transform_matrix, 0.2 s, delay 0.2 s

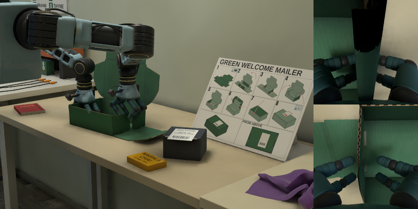R 476 -81 48, 0 0 -100, -10 100 0, 36, tips 19 -26 111, 19 26 111, -19 26 111, -19 -26 111. L 446 162 0, 0 4 -100, -10 99 4, 6, tips 19 8 107, 19 -14 106, -19 -14 106, -19 8 106. Base. Camera -624 -1462 524, 65 72 -23, 74 -67 -1
right matrix: -0.995 -0.096 0.003 0.476 -0.096 0.995 0.002 -0.081 -0.003 0.001 -1.000 0.048; gripper: 0.036; thumb: 0.019 -0.026 0.111; index: 0.019 0.026 0.111; middle: -0.019 0.026 0.111; ring: -0.019 -0.026 0.111
left matrix: -0.995 -0.103 0.002 0.446 -0.103 0.994 0.044 0.162 -0.006 0.044 -0.999 0.000; gripper: 0.006; thumb: 0.019 0.008 0.107; index: 0.019 -0.014 0.106; middle: -0.019 -0.014 0.106; ring: -0.019 0.008 0.106
base: 0.000 0.000 0.000

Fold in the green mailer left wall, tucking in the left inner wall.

right matrix: -0.995 -0.096 0.000 0.477 -0.096 0.995 0.002 -0.081 0.000 0.002 -1.000 0.086; thumb: 0.019 -0.027 0.111
left matrix: -0.995 -0.103 -0.006 0.445 -0.103 0.994 0.048 0.162 0.001 0.048 -0.999 -0.011; gripper: 0.035; thumb: 0.019 0.027 0.110; index: 0.019 -0.027 0.111; middle: -0.019 -0.027 0.112; ring: -0.019 0.029 0.109
